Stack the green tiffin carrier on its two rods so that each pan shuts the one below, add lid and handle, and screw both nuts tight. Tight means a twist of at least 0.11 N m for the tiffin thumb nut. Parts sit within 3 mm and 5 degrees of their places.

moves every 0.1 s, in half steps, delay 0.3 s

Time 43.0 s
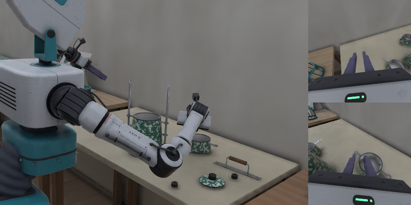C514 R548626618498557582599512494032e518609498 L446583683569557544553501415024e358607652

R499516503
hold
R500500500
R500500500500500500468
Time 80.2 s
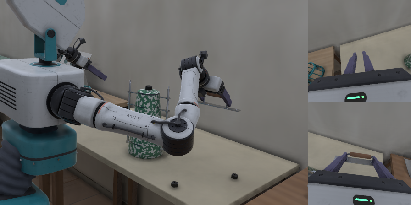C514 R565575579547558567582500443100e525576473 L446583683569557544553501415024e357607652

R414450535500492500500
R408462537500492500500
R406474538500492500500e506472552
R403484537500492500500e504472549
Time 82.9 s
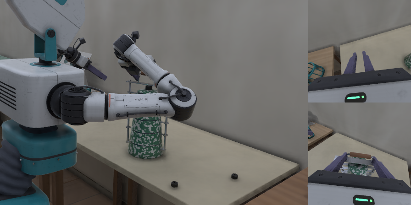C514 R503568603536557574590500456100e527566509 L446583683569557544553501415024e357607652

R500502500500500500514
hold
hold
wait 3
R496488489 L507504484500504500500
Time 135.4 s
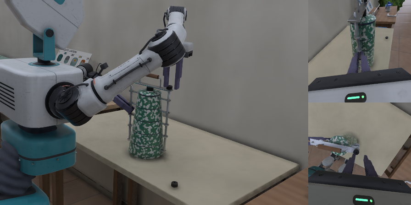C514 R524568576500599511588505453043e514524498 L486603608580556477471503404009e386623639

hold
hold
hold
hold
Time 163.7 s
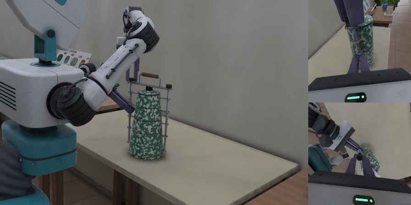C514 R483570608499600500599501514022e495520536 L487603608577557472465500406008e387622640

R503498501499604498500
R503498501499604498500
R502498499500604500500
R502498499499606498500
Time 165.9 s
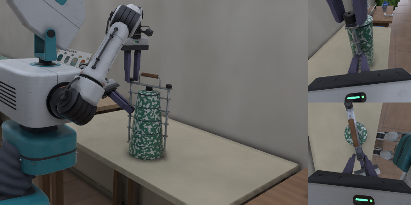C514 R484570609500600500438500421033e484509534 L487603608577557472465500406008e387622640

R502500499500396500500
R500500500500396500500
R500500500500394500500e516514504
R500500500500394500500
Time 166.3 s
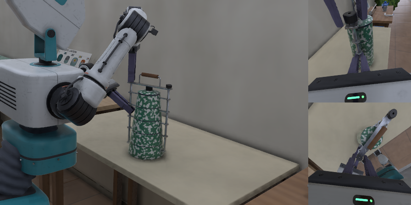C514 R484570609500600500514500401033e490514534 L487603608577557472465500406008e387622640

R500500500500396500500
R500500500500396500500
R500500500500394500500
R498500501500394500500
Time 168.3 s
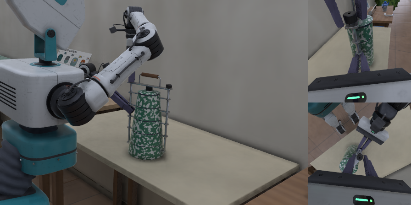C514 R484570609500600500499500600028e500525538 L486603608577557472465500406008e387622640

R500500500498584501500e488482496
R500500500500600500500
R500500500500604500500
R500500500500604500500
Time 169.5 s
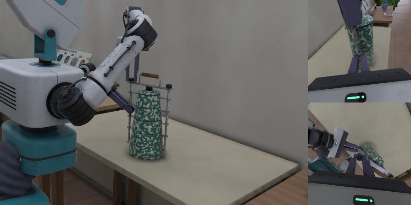C514 R483570608499600500597500475022e492516535 L487603608577557472465500406008e387622640

R503500501499604498500
R503500501501604497500
R503500501499604498500
R503498501499604498500e468480498
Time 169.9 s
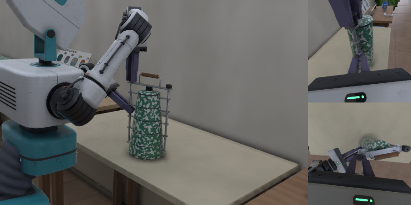C514 R483570609499600500549500413022e488512534 L487603608577557472465500406008e387622640

R502498499499604498500e476484498
R502500499499604498500e490494499
R503498498499598498515e498500501
R503498498499564498511
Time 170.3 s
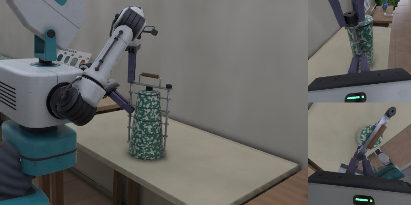C514 R483570609499600500471500404022e483509534 L487603608577557472465500406008e387622640

R503498498499528498500
R499500498500510500500
hold
hold
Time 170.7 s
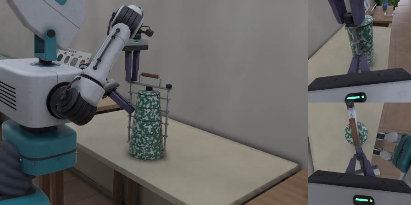C514 R484570609500600500424500435034e482508533 L487603608577557472465500406008e387622640

R500500500
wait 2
R500500500500454500500
R500500500500408500500
R500500500500396500500
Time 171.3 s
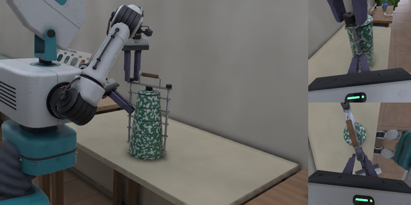C514 R484570609500600500421500439033e482508533 L487603608577557472465500406008e387622640

R500500500500396500500
R500500500500394500500
R500500500500394500500
R500500500500396500500
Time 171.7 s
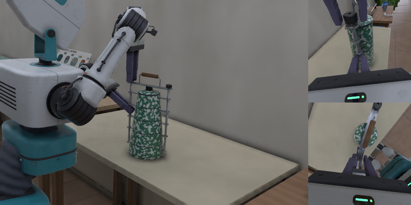C514 R484570609500600500474500403033e486511534 L487603608577557472465500406008e387622640

R500500500500396500500e514514503
R500500500500394500500
R500500500500394500500
R500500500500396500500
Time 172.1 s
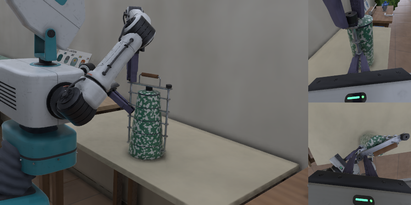C514 R484570609499600500552500415033e492515535 L487603608577557472465500406008e387622640

R500500500502396499500
R500500500500394500500
R500500500500394500500
R500500500500396500500e508512505
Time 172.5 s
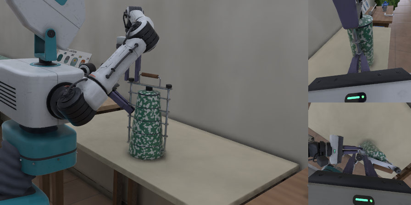C514 R484570609500600500598500479033e495519536 L486603608577557472465500406008e387622640

R499500498500396500500
R499500498500394500500
R500502500500394500500
R500500500500394500500e502506503
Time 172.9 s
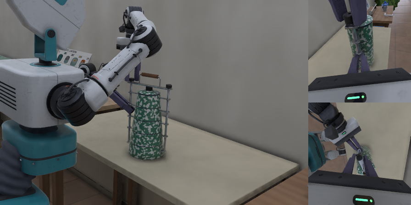C514 R483570609500600500577500564033e498524538 L486603608577557472465500406008e387622640

R500500500499402498500e496496500
R500500500500440500500
hold
R502500499500498500500
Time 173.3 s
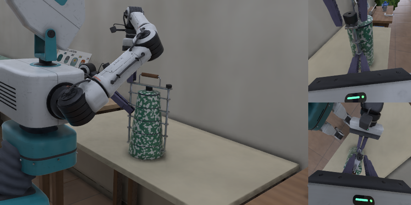C514 R484570609500600500508500600033e499526539 L486603608577557472465500406008e387622640

R500498500500500500467
hold
hold
hold
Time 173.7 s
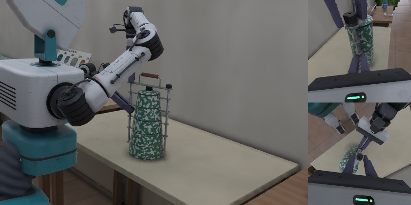C514 R484570609500600500499500600033e500526539 L486603608577557472465500406008e387622640

hold
hold
R500500500500508500500
R500500500500544500500
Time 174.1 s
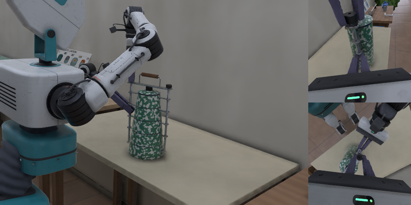C514 R484570609500600500499500600022e500526539 L486603608577557472465500406008e387622640

R500500500500584500500
R500500500500602500500e489480493
R500500500500604500500
R500500500500604500500
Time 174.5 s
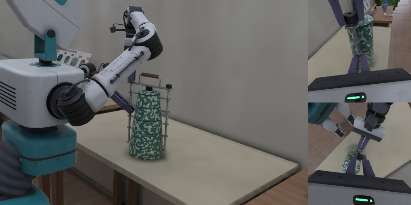C514 R484570609500600500532500595022e499525538 L486603608577557472465500406008e387622640

R500500500500604500500
R500500500500604500500
R501500502500604500500e481478495
R501500502500604500500
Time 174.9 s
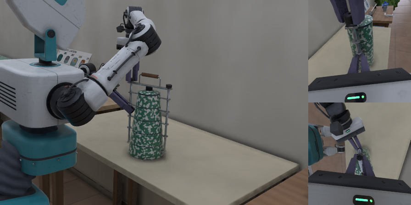C514 R484570608500600500586500551022e497522537 L487603608577557472465500406008e387622640

R501500502500604500500
R503500501500604500500
R503500501500604500500
R503500501500604500500e476480496
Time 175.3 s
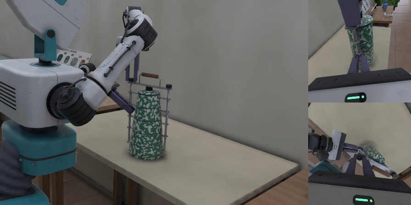C514 R483570608500600500597500474022e494517535 L487603608577557472465500406008e387622640

R503500501500604500500
R503500501500606500500
R503500501500606500500
R503500501500604500500
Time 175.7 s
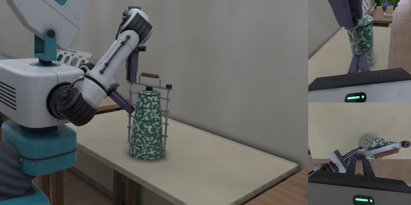C514 R483570609500600500549500413022e490513534 L487603608577557472465500406008e387622640

R504500500500604500500e471482499
R503500498500604500500e480488498
R503500498499598498514
R503500498499564498511
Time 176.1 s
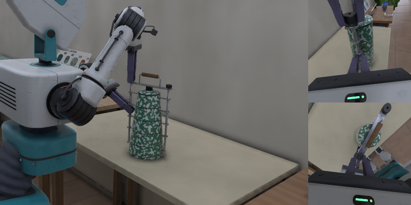C514 R483570609499600500462500408022e483509534 L487603608577557472465500406008e387622640

R502500499499528498500
R503500498500510500500
hold
hold
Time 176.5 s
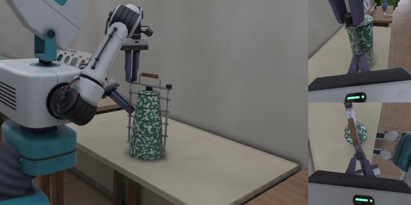C514 R483570609500600500423500437022e480508534 L487603608577557472465500406008e387622640

hold
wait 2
R500500500500454500500
R500500500500410500500
R500500500500396500500
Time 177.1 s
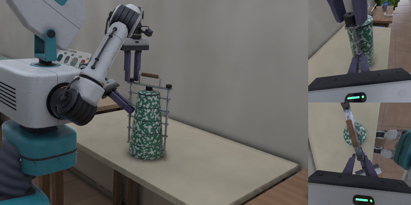C514 R484570609500600500421500439033e480508533 L486603608577557472465500406008e387622640

R500500500500394500500
R500500500500394500500
R500500500500396500500
R500500500500396500500
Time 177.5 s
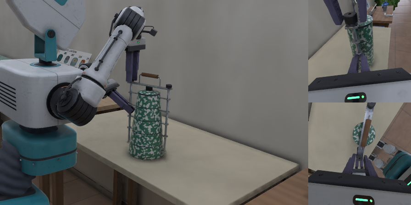C514 R484570609500600500474500403033e487511534 L486603608577557472465500406008e387622640

R500500500500394500500
R500500500500394500500e515514502
R500502500500396500500
R500500500500396500500
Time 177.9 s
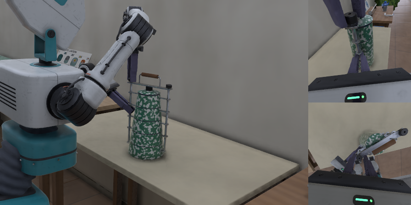C514 R484570609500600500552500415033e492516535 L486603608577557472465500406008e387622640

R500500500500394500500
R500500500500394500500
R500502500500396500500
R500500500500396500500e511514503
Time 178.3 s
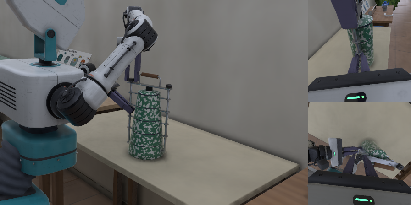C514 R484570609500600500595500469033e494518536 L486603608577557472465500406008e387622640

R500500500500394500500
R500500500500394500500
R500500500500396500500
R499500498500396500500
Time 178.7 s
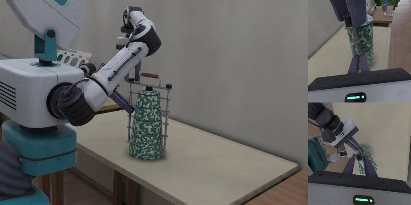C514 R484570609500600500588500547033e497522537 L486603608577557472465500406008e387622640

R499500498498402501500e498498501
R500500500498438501500
hold
R500502500500498500500
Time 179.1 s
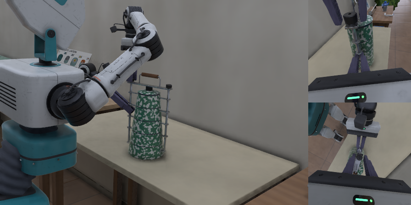C514 R484570609500600500526500596033e500527539 L486603608577557472465500406008e387622640

R500500500500500500493
hold
hold
hold
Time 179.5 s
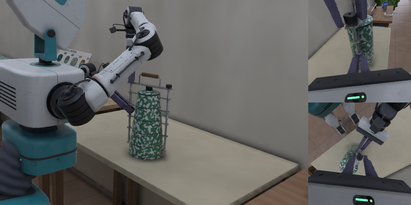C514 R484570609500600500499500600033e499526539 L486603608577557472465500406008e387622640

R500500500500502500493
hold
R500500500500500500493
hold
R500500500500506500493
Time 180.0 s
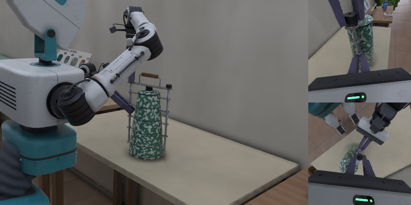C514 R484570609500600500500500600023e499526539 L486603608577557472465500406008e387622640

R500500500500544500500
R500500500500584500500e489482490
R500500500500602500500
R500500500500604500500
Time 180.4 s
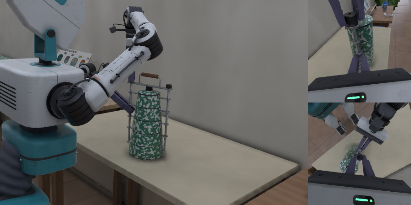C514 R484570609500600500506500600023e499525539 L486603608577557472465500406008e387622640

R500500500499604498500
R500500500499604498500
R501500502500604500500e483478491
R501500502502604499500
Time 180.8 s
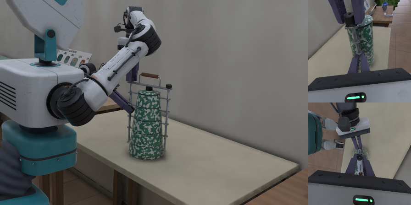C514 R484570608499600500574500568023e497522537 L486603608577557472465500406008e387622640

R501500502502604499500
R501500502500604500500
R503500501500604500500
R503500501499604498500
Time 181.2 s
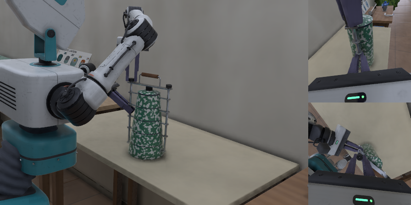C514 R483570608499600500600500494023e494518536 L487603608577557472465500406008e387622640

R502500499499604498500e474478495
R502500499499604498500
R502500499499606498500
R502500499499606498500
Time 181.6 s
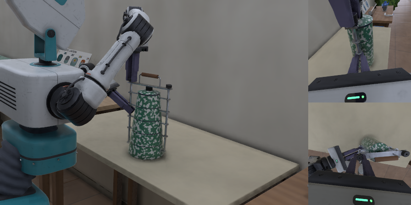C514 R483570609499600500565500424022e490514535 L487603608577557472465500406008e387622640

R502500499499606498500
R500500500500606500500
R500500500500606500500e486492499
R500500500500598500500e498500501
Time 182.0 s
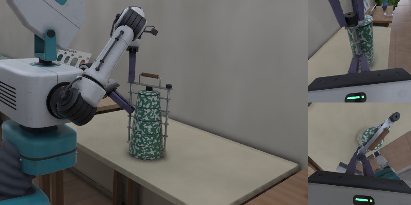C514 R484570609500600500491500400023e485510534 L487603608577557472465500406008e387622640

R500500500500560500500
R500500500500522500500
hold
R500500500500500500493
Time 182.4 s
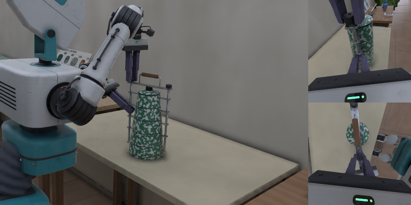C514 R484570608500600500425500433022e482508533 L487603608577557472465500406008e387622640

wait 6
R500500500500500500515 L500500500502502499516
R500500500500500500511
hold
hold
hold
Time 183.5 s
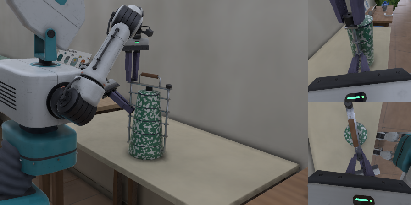C514 R484570608500600500424500435022e482508533 L487603608577557471465501406009e387622640

hold
R500482500 L487500505
R500454500 L460500515
R506432494506500499500 L440500532
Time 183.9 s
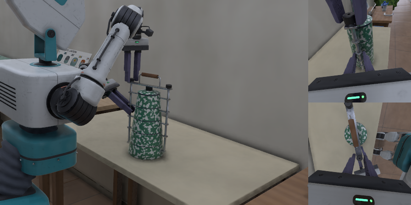C514 R484570608500600500424500435033e482508533 L487603608577557471464501407024e387622640

R520422483516500495500 L431500548
R542432465524500493537 L443500564500500500540e431498509
R560456448529500490500e548478385 L465500582500500500540e449494508
R570474437532500490500e568498368 L481502586498500501540e467488511
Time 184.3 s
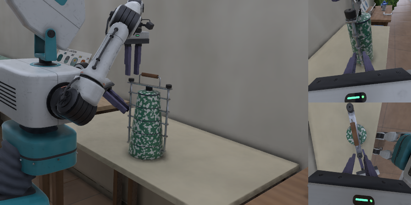C514 R484562608500600502424501435033e481507533 L479603611577557472465501406024e379622642

R572480433530500491500e566516369 L487500575499500503540e478486511
R564482440527500491500e555528385 L490500550501500502538
R555482451524500493500e547534407 L496500524
R538488466516500495500e529528440
